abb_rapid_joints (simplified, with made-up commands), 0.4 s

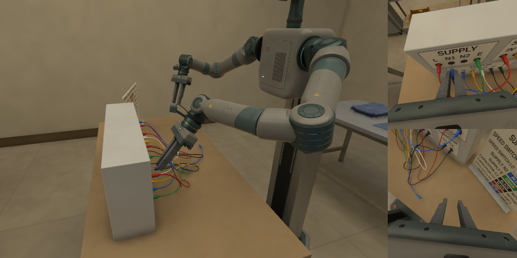R joints 9 65 -4 125 70 -87 5, 493 -420 244, 30 18 -94, 50 -87 -1, 34. L joints 65 42 -80 108 35 -73 71, 714 211 207, 62 -1 -79, 0 -100 1, 11. Torso joints 906. Base. Camera 826 902 646, -30 -87 -40, -95 32 1
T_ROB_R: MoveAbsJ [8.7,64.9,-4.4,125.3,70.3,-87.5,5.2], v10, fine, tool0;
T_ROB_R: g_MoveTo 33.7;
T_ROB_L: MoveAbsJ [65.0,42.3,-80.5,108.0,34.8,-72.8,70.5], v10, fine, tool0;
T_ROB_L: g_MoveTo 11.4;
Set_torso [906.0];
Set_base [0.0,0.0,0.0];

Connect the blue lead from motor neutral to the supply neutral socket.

T_ROB_L: MoveAbsJ [65.3,41.7,-80.3,106.5,35.3,-72.3,69.7], v20, fine, tool0;
T_ROB_L: g_MoveTo 0.0;
